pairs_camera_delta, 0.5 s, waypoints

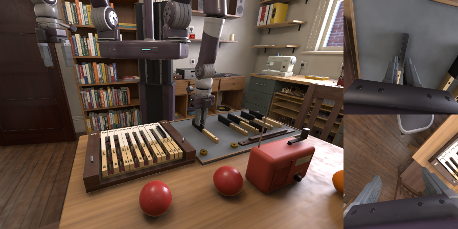R -448 -203 631, -1 93 37, 96 11 -25, 94. L 128 33 716, -2 93 37, 92 -13 37, 17. Base. Camera 341, 1 -93 -36

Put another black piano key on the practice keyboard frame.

R: position x=+0 y=+0 z=+0 | L: position x=+1 y=+9 z=+3 rotation rx=-0.1 ry=+0.0 rz=-0.1 | base forward=+0 left=+0 turn_left=+0.0
